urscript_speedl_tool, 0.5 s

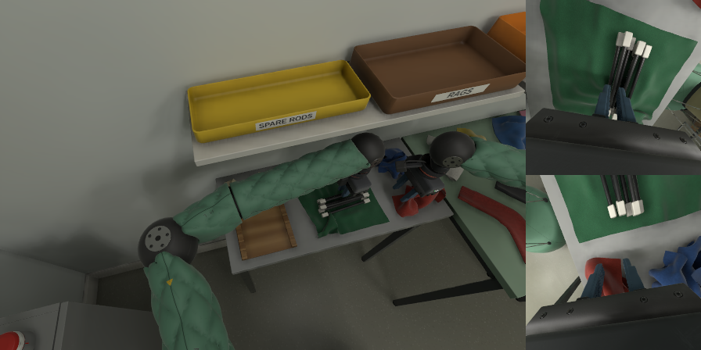R 412 691 357, -14 99 -3, -25 0 97, 35. L 238 697 368, 0 100 0, 31 0 -95, 13. Base. Camera 748, -2 85 52, 100 3 0

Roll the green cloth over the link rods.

speedl(in_tool([0.000, 0.000, 0.000, 0.00, 0.00, 0.00]), a=5) # right
rq_move(175) # right
speedl(in_tool([0.002, 0.022, 0.001, 0.00, 0.00, 0.00]), a=5) # left
rq_move(134) # left
set_base([0.000, 0.000, 0.000])
